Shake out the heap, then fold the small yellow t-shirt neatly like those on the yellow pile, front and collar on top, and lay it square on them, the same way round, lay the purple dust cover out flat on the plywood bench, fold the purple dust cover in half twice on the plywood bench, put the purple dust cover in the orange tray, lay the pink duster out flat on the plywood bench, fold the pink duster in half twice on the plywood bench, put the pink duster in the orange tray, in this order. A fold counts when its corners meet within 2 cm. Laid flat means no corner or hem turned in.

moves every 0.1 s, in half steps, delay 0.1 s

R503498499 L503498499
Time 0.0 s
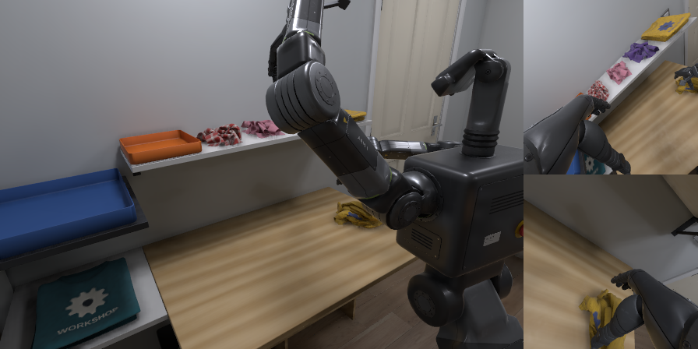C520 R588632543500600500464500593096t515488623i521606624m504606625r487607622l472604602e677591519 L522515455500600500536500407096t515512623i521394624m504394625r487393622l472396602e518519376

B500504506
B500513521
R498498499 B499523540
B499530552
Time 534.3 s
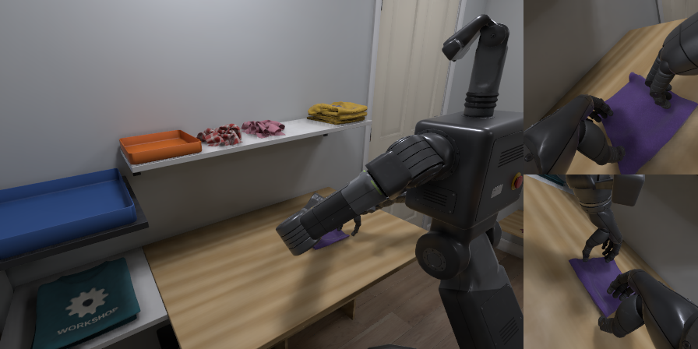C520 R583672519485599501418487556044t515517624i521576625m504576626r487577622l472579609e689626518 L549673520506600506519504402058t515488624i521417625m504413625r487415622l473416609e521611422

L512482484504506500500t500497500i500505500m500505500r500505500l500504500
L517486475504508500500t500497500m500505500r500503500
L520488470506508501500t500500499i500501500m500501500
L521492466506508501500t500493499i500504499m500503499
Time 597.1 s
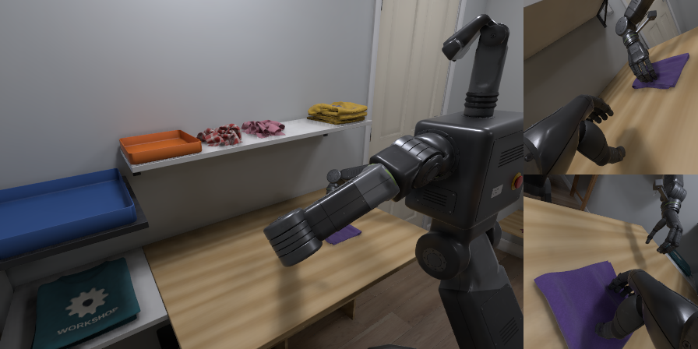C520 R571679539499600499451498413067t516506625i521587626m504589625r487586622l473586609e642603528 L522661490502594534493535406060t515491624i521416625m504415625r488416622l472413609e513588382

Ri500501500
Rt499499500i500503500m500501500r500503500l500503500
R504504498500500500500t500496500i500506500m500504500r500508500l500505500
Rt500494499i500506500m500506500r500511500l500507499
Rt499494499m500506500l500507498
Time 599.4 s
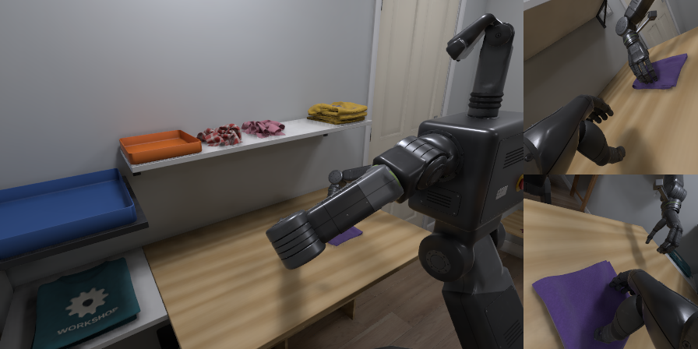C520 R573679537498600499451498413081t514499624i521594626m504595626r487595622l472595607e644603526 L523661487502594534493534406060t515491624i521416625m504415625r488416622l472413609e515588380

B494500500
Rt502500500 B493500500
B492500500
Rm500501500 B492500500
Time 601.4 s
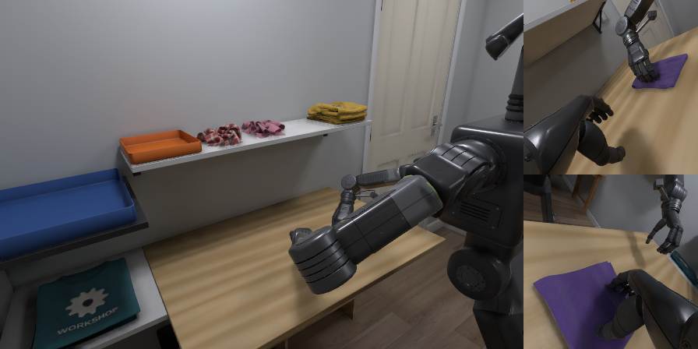C520 R583679520499600499451499413072t513503625i521589626m504590625r487587622l472589609e654603509 L533661470502594534493535406060t515491624i521416625m504415625r488416622l472413609e525588363

Rm500499500r500498500l500498500 B489500499
B489500500
Rr500499500 B489500500
B489500500
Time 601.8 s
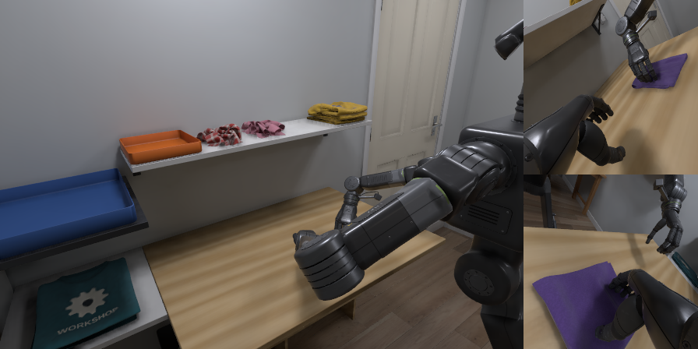C520 R585679516498600499451499413073t513502625i521589626m503589625r487585622l473586610e656603505 L536661466502594534493534406060t515491624i521416625m504415625r488416622l472413609e527588359

Rt502501500 B489500500
B490500500
B490500500
B490500500
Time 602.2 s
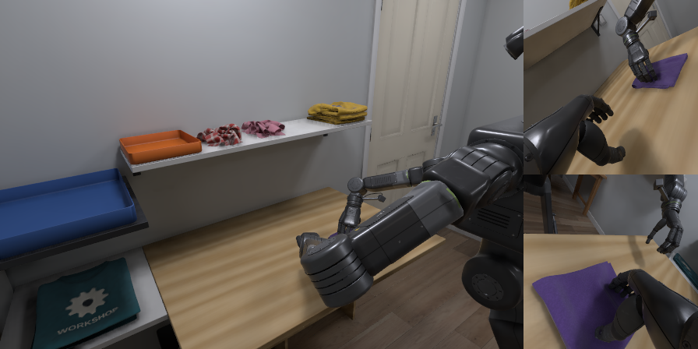C520 R588679512498600499451499413073t514501624i521589626m503589625r487585622l473586610e659603501 L538661463502594534493535406060t515491624i521416625m504415625r488416622l472413609e529588356

Ri500501500 B491500500
B492500500
B492500500
R504502498 B492500500
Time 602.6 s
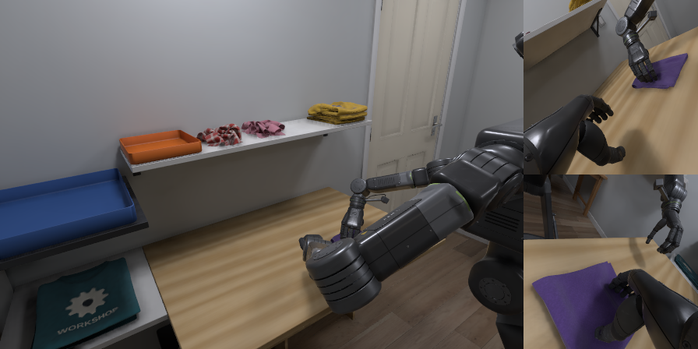C520 R590679509498600499451498413074t514501624i521589626m503589625r487585622l473586610e661603498 L540661459502594534493535406060t515491624i521416625m504415625r488416622l472413609e531588352

B492500500
B493500500
B494500500
B494501500
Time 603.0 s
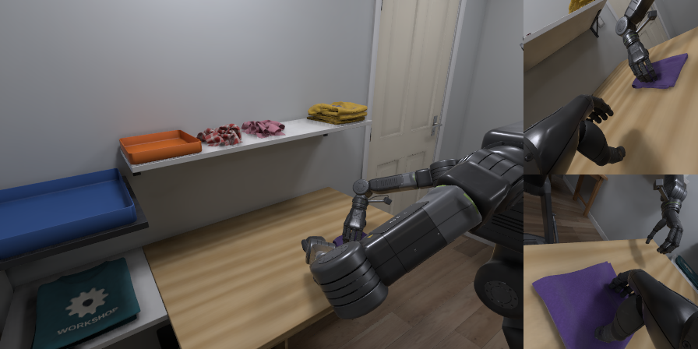C520 R591679506499600499451498413074t514501624i521589626m503589625r487585622l473586610e662603495 L542661457502594534493535406060t515491624i521416625m504415625r488416622l472413609e533588350

B495501500
B496500500
B496499500
B496500500
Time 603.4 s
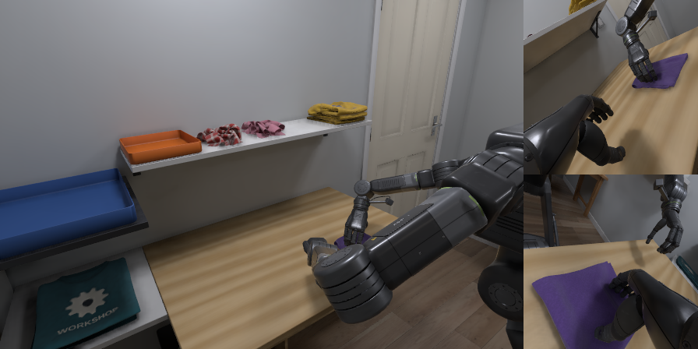C520 R592679504499600499451499413074t514501624i521589626m503589625r487585622l473586610e663603493 L542661455502594534493535406060t515491624i521416625m504415625r488416622l472413609e534588348

hold
B498500500
hold
hold
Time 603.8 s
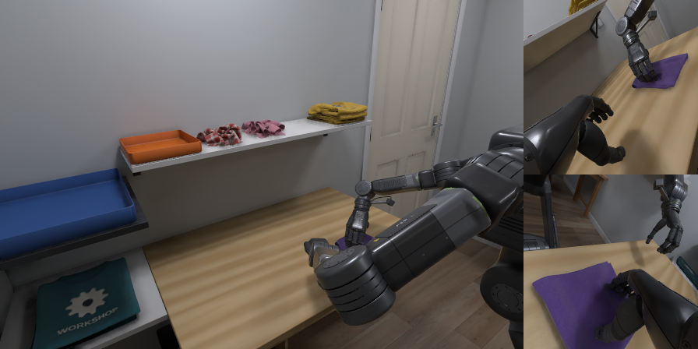C520 R593679503499600499451498413074t514501624i521589626m503589625r487585622l473586610e664603492 L543661454502594534493534406060t515491624i521416625m504415625r488416622l472413609e535588347

B493500500
B480500500
B464500500
B454500500
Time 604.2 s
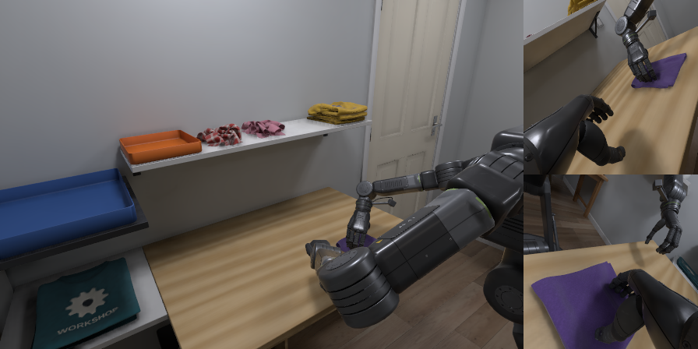C520 R594679500499600499451498413075t513500624i521589626m503589625r487585622l472586610e666603489 L545662451502594534493534406060t515491624i521416625m504415625r488416622l472413609e537588344

B452500500
B459500500
B473501499
hold
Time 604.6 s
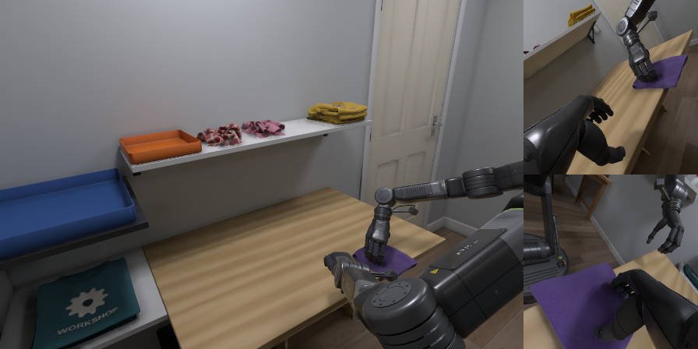C520 R606679482498600500451499413073t515502625i521590626m503589625r487585622l473586610e676604473 L556660432502594535493535407060t515491624i521416625m504415625r488416622l472413609e546588327

hold
hold
hold
hold
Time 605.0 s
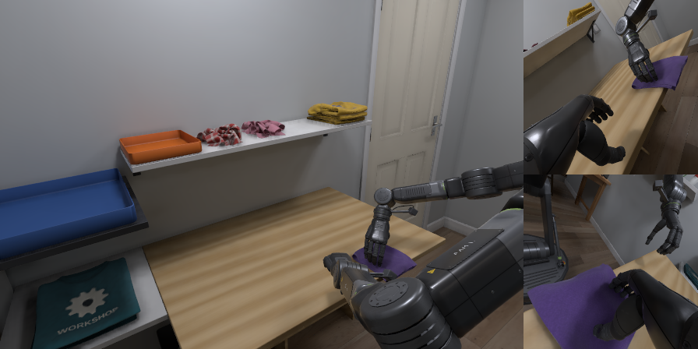C520 R605679483499600499451498413072t517503625i521590626m504590625r487585622l472586610e676603471 L555662434502594534493534406060t515491624i521416625m504415625r488416622l472413609e547588326

hold
hold
hold
hold
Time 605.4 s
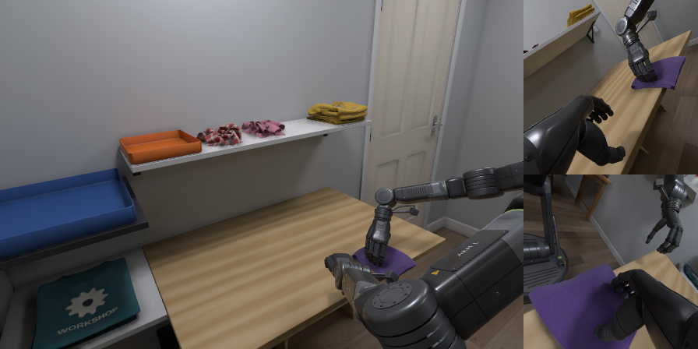C520 R605679482499600499451498413072t515502625i521590626m503589625r487585622l472586610e677603471 L556661433502594534493535406060t515491624i521416625m504415625r488416622l472413609e547588326

hold
R503498499
R504498498500502500500
R506502494
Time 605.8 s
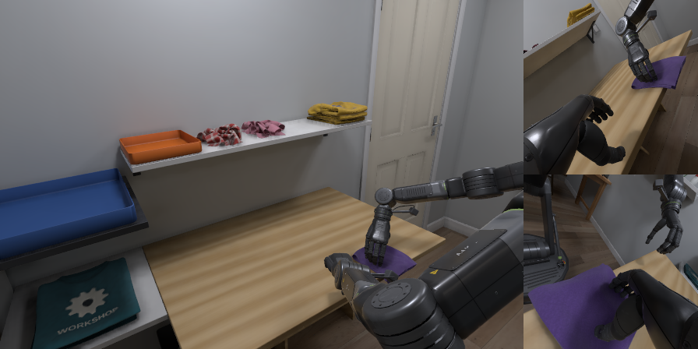C520 R605679482499600499451498413072t515502625i521590626m504589625r487585622l472586610e677603471 L556661433502594534493534406060t515491624i521416625m504415625r488416622l472413609e547588326

R508502491500504500500
R509502489500506500500
R511502490500506500500
R511502490500504500500
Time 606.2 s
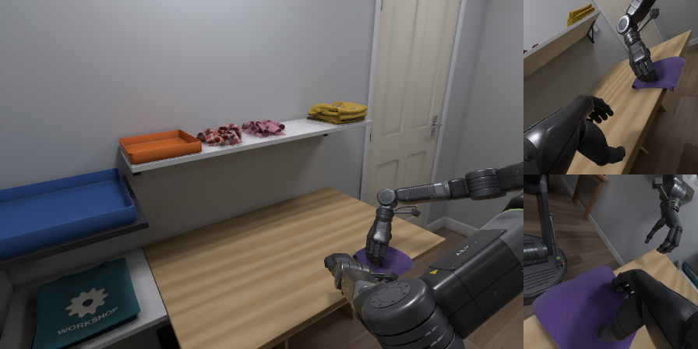C520 R606679481499600499448499415073t515502624i521590626m503589625r487585622l472586610e680604472 L556661433502594534493534406060t515491624i521416625m504415625r488416622l472413609e547588326

R507502493500504500500
hold
hold
R505498499
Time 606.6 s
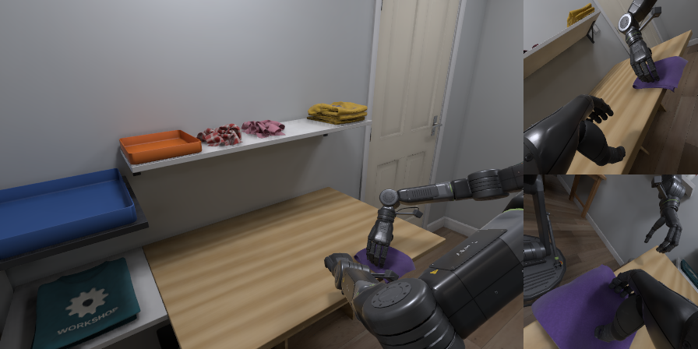C520 R606679480498600499446499416073t515502624i521590626m504589625r487585622l472586610e683605473 L556661433502594534493534406060t515491624i521416625m504415625r488416622l472413609e547588326

R505480499498504499500r500501500l500501500 L511496497503500499500t500502500i500498500m500498500r500497500l501498500
R505462499498510499500t500503500i500498500m500498500r500503500l500503500 L519492495507498500500
R504454500496518502500t500504500i500497500 L527494493510498499500t500502500l500498500
R510460499495526509500t500503500i500499500m500499500r500499500l500499500 L529496494510498499500
